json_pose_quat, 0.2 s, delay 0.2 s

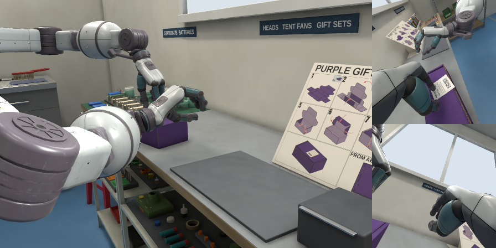R 777 -198 133, 87 17 -47, 49 -10 87, 14, tips 21 41 153, 30 75 155, 6 75 154. L 724 32 116, -2 12 -99, -31 94 12, 16, tips 21 -33 153, 23 -83 155, 9 -54 93. Base. Camera 283 -1086 368, 44 86 -26, 88 -47 -6
{"right": {"position": [0.777, -0.198, 0.133], "rotation": [0.286, 0.606, 0.606, 0.429], "gripper": 0.014, "thumb": [0.021, 0.041, 0.153], "index": [0.030, 0.075, 0.155], "middle": [0.006, 0.075, 0.154]}, "left": {"position": [0.724, 0.032, 0.116], "rotation": [0.002, 0.160, -0.985, -0.063], "gripper": 0.016, "thumb": [0.021, -0.033, 0.153], "index": [0.023, -0.083, 0.155], "middle": [0.009, -0.054, 0.093]}, "base": [0.000, 0.000, 0.000]}

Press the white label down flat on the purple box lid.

{"right": {"position": [0.776, -0.197, 0.134], "index": [0.030, 0.075, 0.154]}, "left": {"position": [0.696, 0.039, 0.130], "rotation": [-0.007, 0.306, -0.951, -0.039], "index": [0.023, -0.084, 0.155]}}
